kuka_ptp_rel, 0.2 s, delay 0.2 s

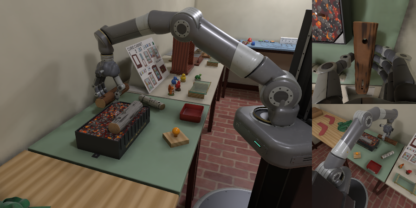R joints 31 54 -13 54 -14 86 -37, 632 -439 85, 0 0 -100, 86 -52 0, 50, tips 0 -38 175, 30 35 178, 0 35 178, -30 35 178. Torso joints 624. Base. Camera 618 625 528, -18 -89 -43, -98 19 2

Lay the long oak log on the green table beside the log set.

PTP_REL {A1 0.06, A2 0.80, A3 0.18, A4 0.41, A5 0.61, A6 -1.54, A7 0.51}
GRIP(35.5)
